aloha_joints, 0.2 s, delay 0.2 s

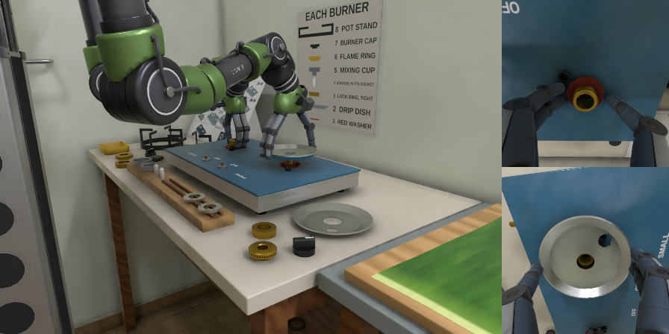R joints -32 3 103 -15 -69 -157, 488 2 923, 0 1 -100, -99 -16 0, 126, tips 0 -72 145, 12 71 146, -12 71 147. L joints -4 -2 104 -41 -105 -91, 441 267 897, 0 0 -100, -9 100 0, 61, tips 0 40 146, 12 -38 147, -12 -38 147. Torso joints 722. Base. Camera 54 -797 1131, 37 89 -27, 92 -39 -3
[-0.067, -0.038, 1.817, -0.715, -1.827, -1.589, 0.48, 0.000, 0.040, 0.146, 0.012, -0.038, 0.147, -0.012, -0.038, 0.147, -0.555, 0.050, 1.794, -0.260, -1.196, -2.734, 1.00, 0.000, -0.072, 0.145, 0.012, 0.071, 0.146, -0.012, 0.071, 0.147, 0.722, 0.000, 0.000, 0.000]

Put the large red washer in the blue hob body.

[-0.067, -0.038, 1.817, -0.715, -1.827, -1.589, 0.48, 0.000, 0.040, 0.146, 0.012, -0.039, 0.147, -0.012, -0.037, 0.147, -0.555, 0.047, 1.776, -0.262, -1.175, -2.727, 0.88, 0.000, -0.057, 0.150, 0.012, 0.058, 0.150, -0.012, 0.060, 0.150, 0.722, 0.000, 0.000, 0.000]
